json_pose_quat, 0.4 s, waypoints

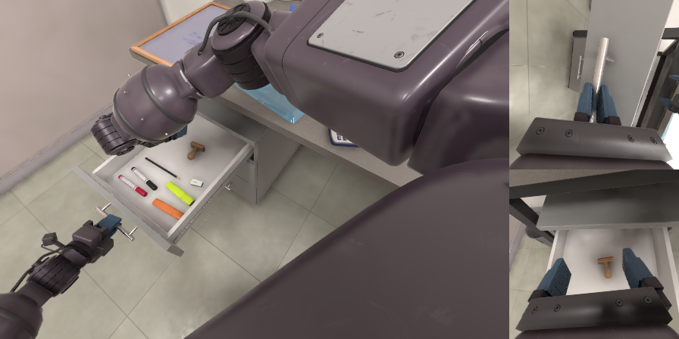R 815 -49 179, 46 -68 -58, -83 -56 -1, 85. L 693 229 28, 63 -57 -53, 22 -52 82, 12. Camera 324 -35 635, 43 -27 -86, -53 -85 0
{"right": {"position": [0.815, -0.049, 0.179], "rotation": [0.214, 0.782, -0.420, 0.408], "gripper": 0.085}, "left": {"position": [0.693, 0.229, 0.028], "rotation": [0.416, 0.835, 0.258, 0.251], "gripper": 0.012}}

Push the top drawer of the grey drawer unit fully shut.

{"right": {"position": [0.835, -0.044, 0.234], "rotation": [0.219, 0.781, -0.418, 0.408], "gripper": 0.094}, "left": {"position": [0.724, 0.164, 0.028], "rotation": [0.414, 0.834, 0.262, 0.252], "gripper": 0.000}}
